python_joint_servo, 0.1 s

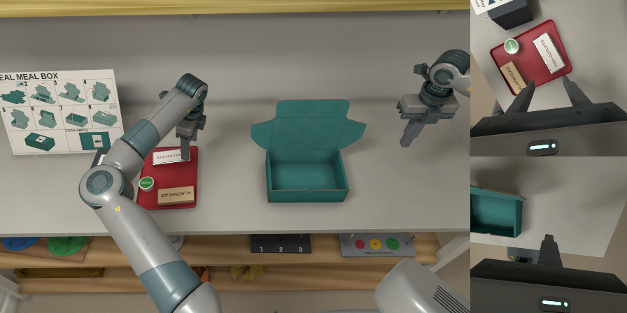R joints 127 40 -113 93 -63 91 -132, 609 -262 228, 0 0 -100, 0 -100 0, 0. L joints 100 46 -89 83 -92 102 -67, 684 386 117, 3 15 -99, 97 -23 -1, 73. Torso joints 610. Base. Camera -7 218 972, 61 1 -80, 0 -100 -1
right.servo_j([2.216, 0.696, -1.964, 1.619, -1.095, 1.596, -2.306])
right.gripper.move(0.000)
left.servo_j([1.746, 0.797, -1.560, 1.443, -1.611, 1.786, -1.177])
left.gripper.move(0.073)
torso.move(0.610)
base.move(0.000, 0.000, 0.000)

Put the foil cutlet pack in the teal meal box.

right.servo_j([2.216, 0.695, -1.964, 1.620, -1.095, 1.597, -2.305])
left.servo_j([1.700, 0.823, -1.531, 1.201, -1.574, 1.740, -1.136])
